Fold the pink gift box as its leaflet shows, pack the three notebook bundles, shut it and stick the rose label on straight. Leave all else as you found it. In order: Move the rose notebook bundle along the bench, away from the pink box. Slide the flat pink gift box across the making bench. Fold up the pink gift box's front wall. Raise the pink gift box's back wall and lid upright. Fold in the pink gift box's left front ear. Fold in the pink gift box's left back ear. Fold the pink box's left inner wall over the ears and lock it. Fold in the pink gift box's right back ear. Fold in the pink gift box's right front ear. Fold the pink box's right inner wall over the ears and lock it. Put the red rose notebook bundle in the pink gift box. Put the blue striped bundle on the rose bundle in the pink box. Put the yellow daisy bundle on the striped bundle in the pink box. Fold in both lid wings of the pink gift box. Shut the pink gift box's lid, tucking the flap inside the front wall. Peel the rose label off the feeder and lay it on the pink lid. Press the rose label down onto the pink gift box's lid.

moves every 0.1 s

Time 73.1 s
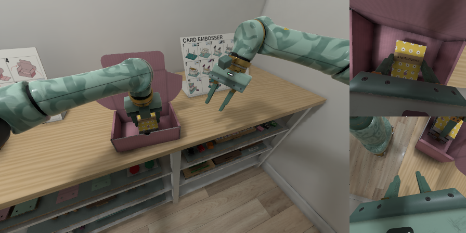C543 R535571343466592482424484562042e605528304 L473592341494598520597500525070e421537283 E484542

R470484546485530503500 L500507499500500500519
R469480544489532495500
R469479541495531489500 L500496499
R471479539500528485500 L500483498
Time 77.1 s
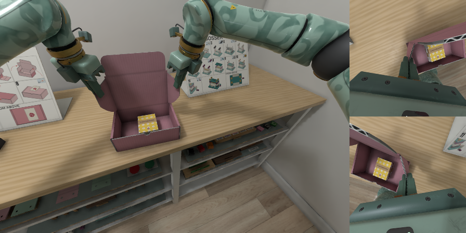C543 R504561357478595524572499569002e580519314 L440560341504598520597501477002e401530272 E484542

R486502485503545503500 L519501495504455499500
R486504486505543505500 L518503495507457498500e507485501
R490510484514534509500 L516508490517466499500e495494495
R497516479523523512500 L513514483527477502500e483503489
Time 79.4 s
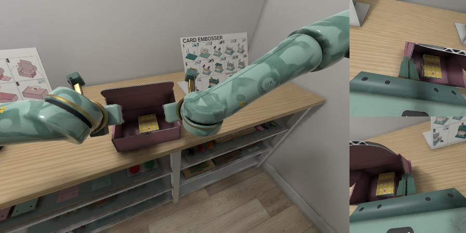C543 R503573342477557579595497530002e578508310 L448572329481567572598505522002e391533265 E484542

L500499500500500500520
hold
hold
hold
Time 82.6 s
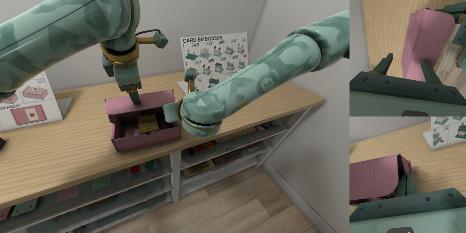C543 R502573343477557579595497530002e578508310 L470552337489589544523545414076e417528280 E484542

L499492501
R500500500499500500520 L499484500
L500486500
hold
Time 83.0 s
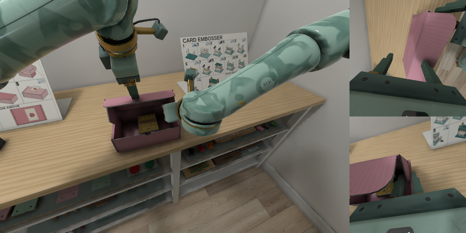C543 R502573343477557579595496530022e577508310 L470548337488589544523546414076e417524280 E484542

L500499500
R501498497
R505489484499500500500
R508480473497500499500
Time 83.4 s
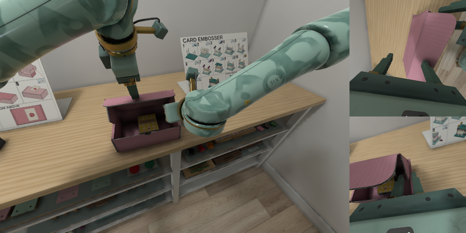C543 R503570338477558578595497530022e579506309 L470548337488589544523546414076e418524280 E484542

R510480473495500498500 L500500499500500500500
R513487483492500497500
R529493498484500495500e539500484 L500500500
R542497510477500494517
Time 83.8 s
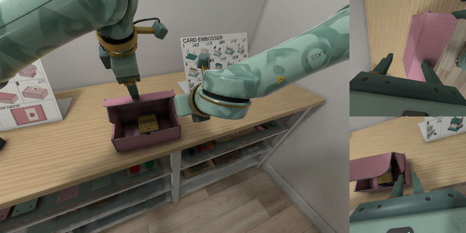C543 R510565333480569570595497530022e588503304 L470548337489589544523545414076e418524280 E484542

R533503528473500498500 L501502498
R514512544472499503526 L501506495
R498521553472498506500 L500508495
R492526553473497509507 L500507495
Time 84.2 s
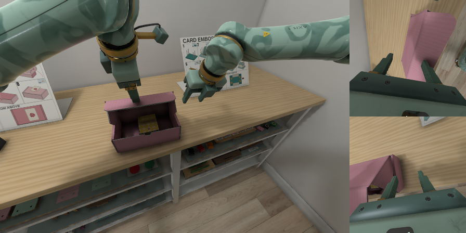C543 R518572352476591533594514530060e598512304 L471550336489589544523545414076e417525280 E484542

R491530552477497510500 L501506494
R493533552482497509500 L501506494
R491534548486497506500 L501504496
R486532540489498504500
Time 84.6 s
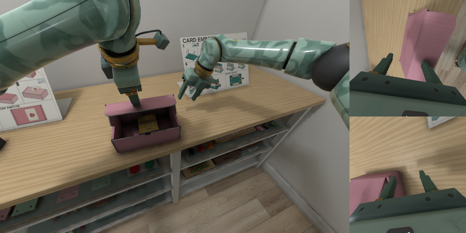C543 R516583371465593510591531528060e584525314 L471552334488589544523545414076e416526279 E484542

R470524519492499501500
R454517499494499499500
R443511485495499498500
R444509481495499498500
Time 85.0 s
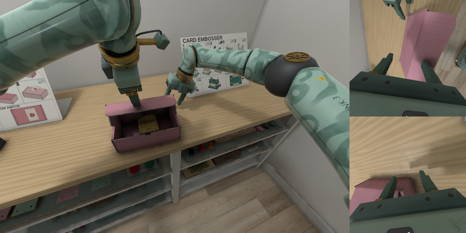C543 R497592373465594498590534526060e564532319 L471552334488589544523545414076e416526279 E484542

R460506480494499498500
R478503481493499498500
R491501487
hold
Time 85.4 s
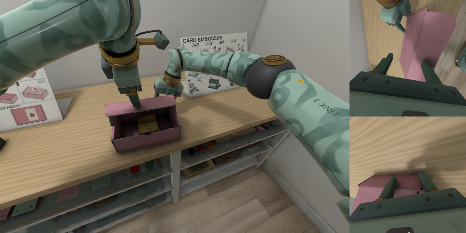C543 R488593367467594491591534524060e554533319 L471552334488589544523545414076e416526279 E484542

hold
hold
L501509497
L501519494e496515501
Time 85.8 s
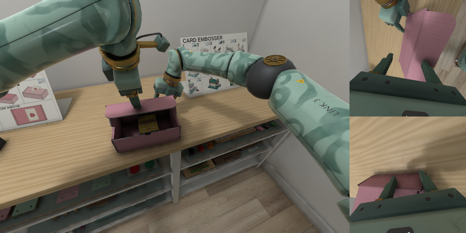C543 R488593367467594491591534524060e554533319 L471554333488589544523545414076e415526280 E484542

L501524494500499500500e497519502
L500525496500499500496
L500525498
L499524501501500500493
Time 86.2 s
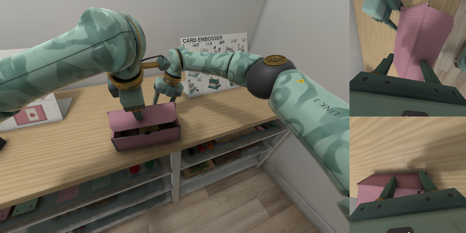C543 R488593367467594491591534525060e554533319 L472563331488589543524545414073e414533280 E484542

L498523507
L497522511500500500492
L498521507498499499500
L500520501496499499496
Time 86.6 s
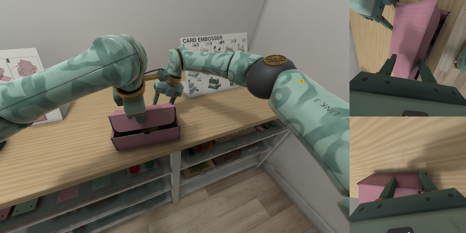C543 R488593367467594492591534524060e554533319 L471572333489591541524542413055e414540280 E484542

L500520496495500499500
L501520495495500499500
L501519493486500496500
L502518492475500493510e510505504
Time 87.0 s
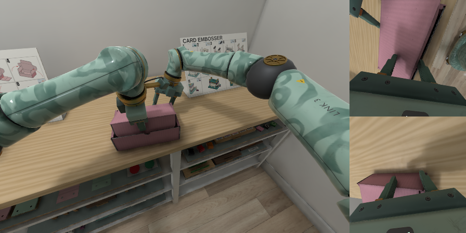C543 R488593367467594492591534524060e554533319 L472579331493596526525527407056e414543281 E484542

L502518492472500492500
L502518492475500493500
L502512494484500496500
hold
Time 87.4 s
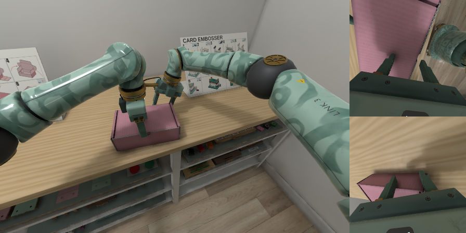C543 R488593367467594491591534524060e554533319 L472585328501600498526498404066e419544282 E484542

hold
hold
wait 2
E508500
E532500
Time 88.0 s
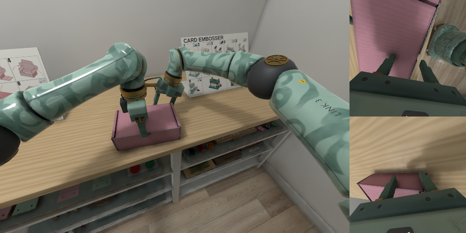C543 R490593367467594492591534523060e555533318 L474585329501600497525497403066e420544283 E485542

E565500
E596500
E612500
E609500
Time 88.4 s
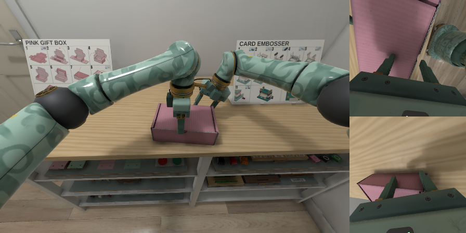C543 R541593362466594504593534488060e584533292 L512585331500600497488497401066e445544309 E506542

E585500
hold
hold
hold
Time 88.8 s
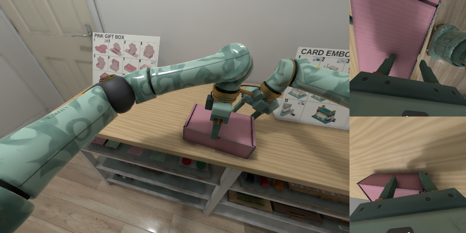C543 R570593349468594512588534467060e596533271 L535585326499600498466497406066e465544320 E519542

hold
hold
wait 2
R504499502502501499500 L499485499
R511497504504503499500 L496471500500501499500
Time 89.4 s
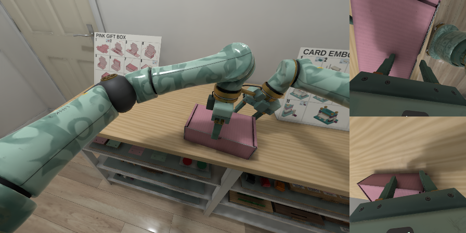C543 R571593349468594512588534467060e596533270 L535585326499600497465497406066e465543320 E520542

R522493499506503498500 L479471509504506494500
R532490492506503498500 L459482518508511488500e444514511
R538487487506502497500 L446493525511514483500
R537484484506502497500 L442498528512514481491
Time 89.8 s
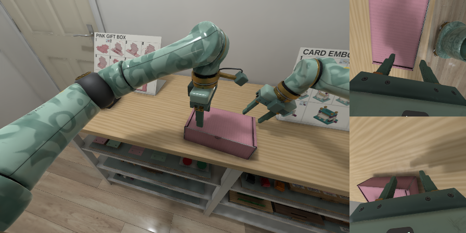C543 R583590347472593522588534466060e606531263 L522575332515599506453512412066e446546323 E520542

R516474487505505496500e519479478 L441501528513511482500
R490462492502508495500 L441502527513508483494
R472455494500511493500 L439502527513506484500e434540470
R467455492499512491492 L439502526512503486495e439535464
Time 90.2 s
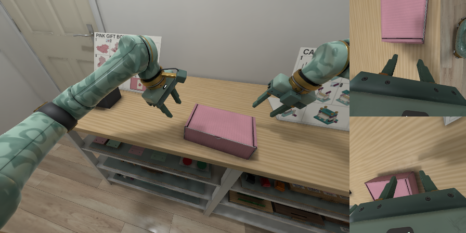C543 R583576343482594529586530458060e609520257 L498576343541589519449540424052e416564315 E520542

R466460490498515488500 L440503524512500487500
R467466490498515485486 L441503522512498488495
R478480493498510489500 L441502522513495490500
R491492497499504496492 L440501521514493491496e459512452
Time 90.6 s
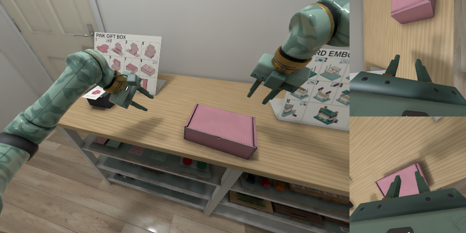C543 R571562340504596529580514442038e599505259 L473577353556576534460561431042e393572297 E520542

L441501518514491493500e468516451
L441501517514490494495e479523452
R499499499500500500500 L439501516515488495500e493531455
L437502514516487495500e504537458
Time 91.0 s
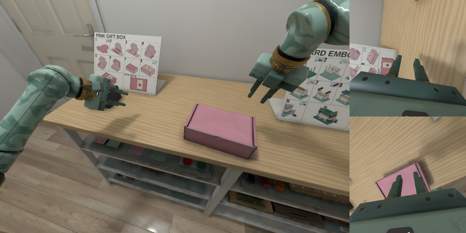C543 R570562340504596528580514441030e598505259 L448577361556560556475578442033e384581278 E520542

L436502512516485497500e513539462
L436502511516484498497e519538467
L436502510517484499500e524535472
L436502509518485499500e528533478
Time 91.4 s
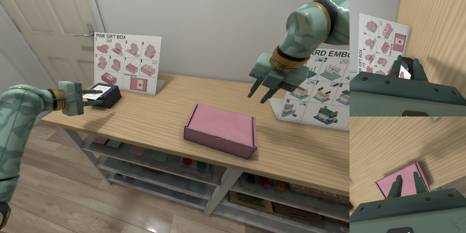C543 R570562340504596528580514441030e598505259 L425577365546544577487589456030e390596264 E520542

L439503511519485499500
L445504513518486500500
L467504509511491500500
L489502503
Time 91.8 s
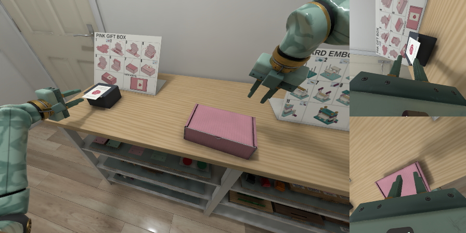C543 R570562340504596528580514441030e598505259 L400578370529522593493598479030e399604259 E520542

L500500500501499499500
hold
hold
hold
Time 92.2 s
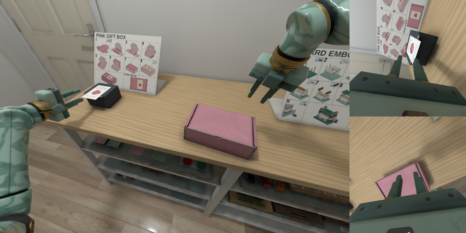C543 R570562340504596528580514441030e598505259 L400578370528521594494598480030e400605259 E520542

L501500500
L501501500
L501501500
L501500500
hold
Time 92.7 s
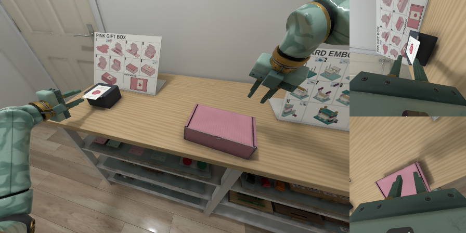C543 R570562340504596528580514441030e598505259 L401578371528521594494598480030e401605260 E520542

hold
L505509502504498499500
L510518505507497498500e531518498
L511518513e529514506
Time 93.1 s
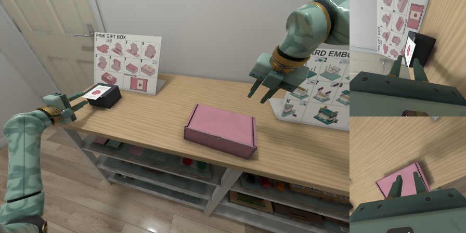C543 R570562340504596528580514441030e598505259 L403583372526515595496599486030e406609259 E520542

L508510519502499499500
L505504516
L502501507500499500470
L501500502
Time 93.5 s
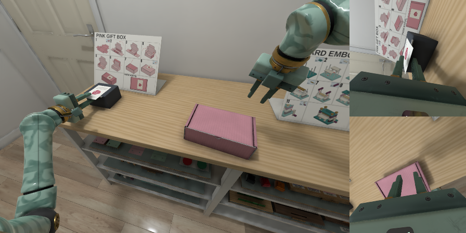C543 R570562340504596528580514441030e598505259 L405585378525514596496599486006e411610264 E520542

L500499500500500500500
hold
R500500500 L500502499
L499499497
L499493494
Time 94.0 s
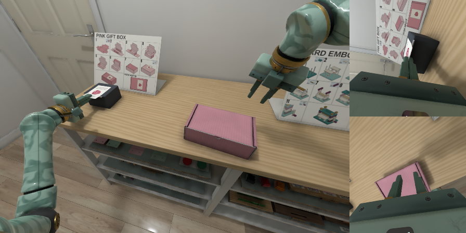C543 R570562340504596528580514441030e598505259 L405584378525513596496599487000e411610264 E520542

L497479487497500500500
L498466482496500500500e480490499
L510457486497501500500e481488507
L525453493499502500500e485487516
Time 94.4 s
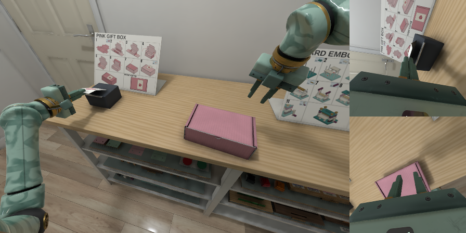C543 R570562340504596528580514441030e598505259 L406572373526517595496599483000e405607264 E520542

L536450498500503500500e487484525
L541447499500503500500e487479531
L544448498499503500500e486473535
L546450497498502501500e486468538
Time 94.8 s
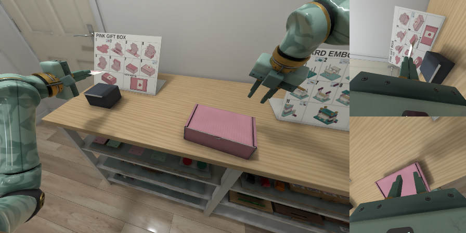C543 R570562340504596528580514441030e598505259 L422551372529518594495598482000e399598276 E520542

L550453497497502501500e487462541
L553457495497502501500e490456543
L557463493496502501500e497453544
L559470491494501501500e509453545
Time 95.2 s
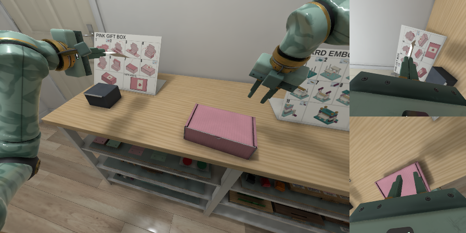C543 R570562340504596528580514441030e598505259 L444533370530524592492597478000e395580294 E520542

L562478488493500502500e524458545
L564486485493500502500e538466543
L566497482493500502500e546476538
L564507480493500502500e550482531
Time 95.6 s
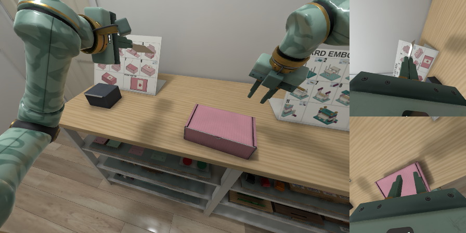C543 R570562340504596528580514441030e598505259 L470528365527534590489594468000e409566312 E520542

L561516478493500502500e549490523
L559522477494500501500e548496516
L556528476496499500500e545504509
L554532475497500500500e544510504
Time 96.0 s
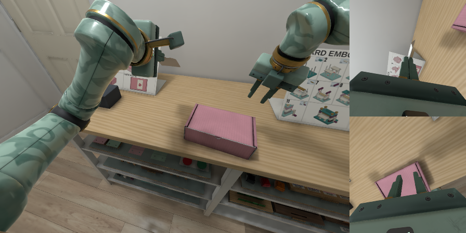C543 R570562340504596528580514441030e598505259 L491535356526541588487591461000e429563319 E520542

L552534474e543516499
L550535474500501499500
L550535473502502498500
L551535473503503498500
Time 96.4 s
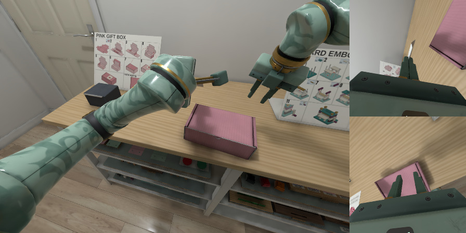C543 R570562340504596528580514441030e598505259 L516551344526541587488591461000e446571317 E520542

L552533473505504498500e530510492
L553530472507505497500e528504494
L553525473510505496500e529498495
L550520476510506495500e528495495
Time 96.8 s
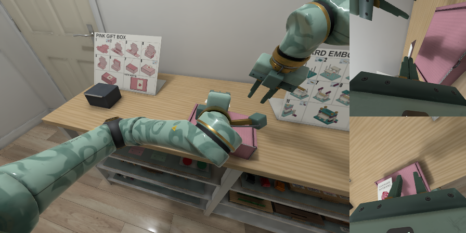C543 R570562340504596528580514441030e598505259 L537564333533530590489595472000e459574314 E520542

L532511485506505497500e518495497
L512503494502502499500e506497500
Le500498501
L499499500
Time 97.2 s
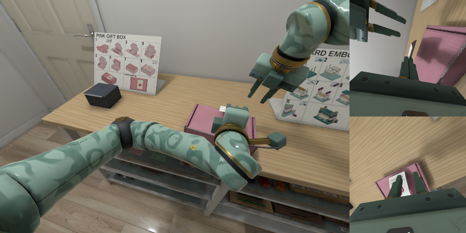C543 R570562340504596528580514441030e598505259 L546567329537524590491597478000e464573313 E520542

hold
hold
L499499500
L498499500
hold
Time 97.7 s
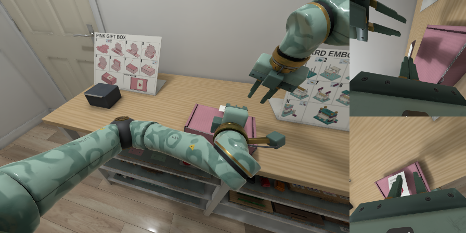C543 R570562340504596528580514441030e598505259 L545567329537524590491597478000e464573313 E520542

hold
hold
R486509506 L499509495497500501500
R472519512 L499520491494499502500
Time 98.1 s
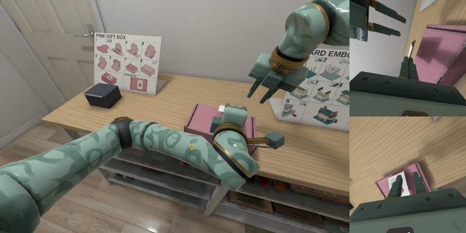C543 R570562340504596528580514441030e597506261 L545568329537525590491597477000e463574313 E520542

R465525513 L498525491492499503500
R468524510499497499500 L497524492491500504500
R480520505496486494500 L497521492491500504500
R491517501493476489500 L497519494493500503500
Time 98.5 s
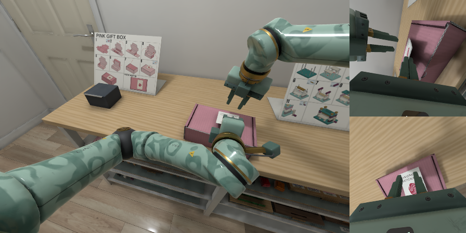C543 R557573345505597526585509447030e588510269 L544579325535538586486592464000e464581309 E520542

R497510499494481491500 L499512497496500502500e499503499
hold
L500499499
hold
